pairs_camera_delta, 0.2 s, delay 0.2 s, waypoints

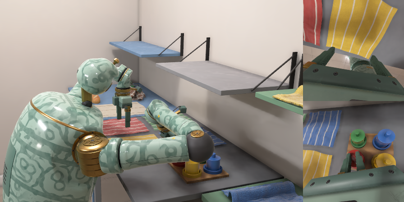R 123 171 1396, 49 63 60, 62 23 -75, 15. L -127 88 1562, -1 97 26, 39 24 -89, 110. Base. Camera 1408, 1 -97 -26

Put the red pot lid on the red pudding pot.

R: position x=-1 y=+1 z=+2 rotation rx=+0.4 ry=+0.3 rz=+0.0 grip=-4 | L: position x=+0 y=+0 z=+0 rotation rx=+0.0 ry=+0.0 rz=+0.0 | base forward=+0 left=+0 turn_left=+0.0
